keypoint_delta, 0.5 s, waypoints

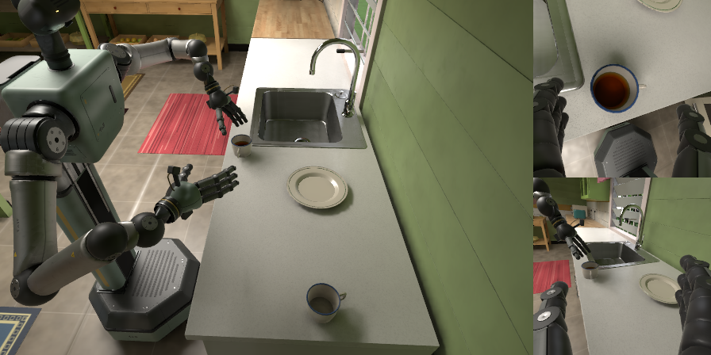R -153 567 640, 46 7 88, 88 -17 -45, 126, tips 0 -75 145, 23 74 147, 0 74 147, -23 74 147. L -134 699 1070, 45 79 -42, -36 -27 -89, 126, tips 0 76 145, 23 -74 147, 0 -74 147, -23 -74 147. Camera 815, 0 67 74, 100 0 0

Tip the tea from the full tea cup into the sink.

R500500500 L497505501472540526539465500
